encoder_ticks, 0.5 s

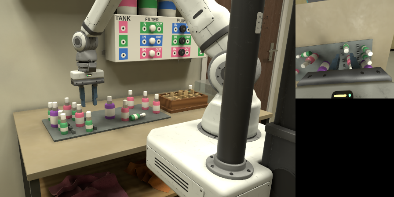R joints -29 32 108 -1 40 30, 507 245 119, -1 -1 -100, 1 100 -1, 32. Torso joints 496. Base. Camera -368 515 382, 83 -50 -26, -51 -86 2
1720,2418,3276,2042,2504,2386,32,496,0,0,2048

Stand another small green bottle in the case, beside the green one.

1709,2431,3276,2042,2487,2396,32,496,0,0,2048
